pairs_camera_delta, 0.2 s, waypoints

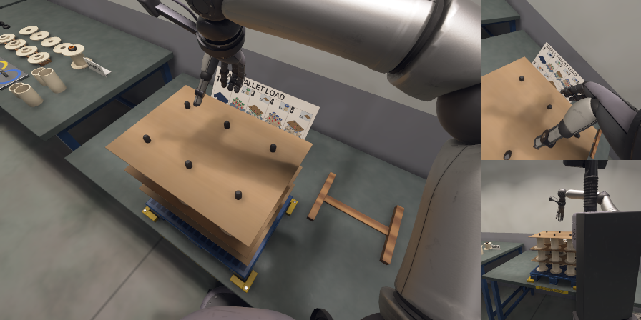R -50 -129 415, -32 65 69, 45 -54 71, 81, tips 13 -13 102, 18 89 104, 4 92 105, -11 92 102. Base. Camera 756, 0 -57 -82

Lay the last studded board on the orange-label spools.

done
